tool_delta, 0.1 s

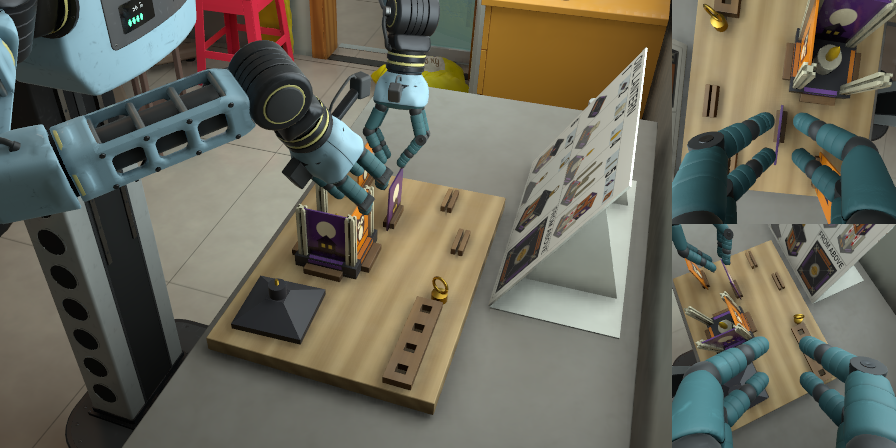R 13 515 722, 40 83 38, 69 0 -72, 25, tips 19 -20 131, 19 21 131, -19 23 131, -19 -23 131. L 76 639 981, -12 94 -32, -97 -4 26, 15, tips 19 16 131, 19 -16 131, -19 -15 131, -19 15 131. Base. Camera 798, -2 62 78, 100 3 0

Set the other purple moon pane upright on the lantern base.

R500500500t500500500i500500500m500500500r500500500 L488494506496499511501t500500500i500500500m500499500r500500500 B500500500
